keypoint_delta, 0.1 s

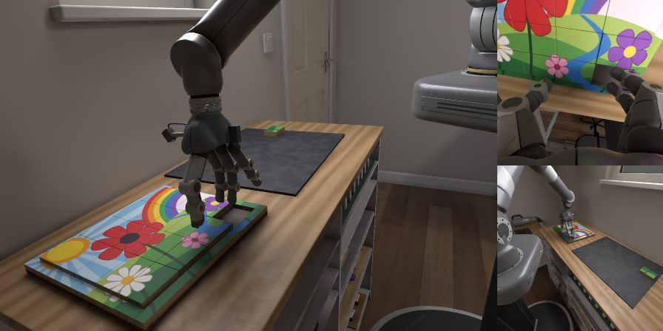R -88 305 596, 0 99 -15, 45 13 89, 101, tips 0 -63 176, 30 61 178, 0 61 178, -30 125 157. Base. Camera 385, -3 36 93, 100 8 0

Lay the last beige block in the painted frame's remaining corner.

R507493553533501490482499518t500500500i500500500m500500500r500500500
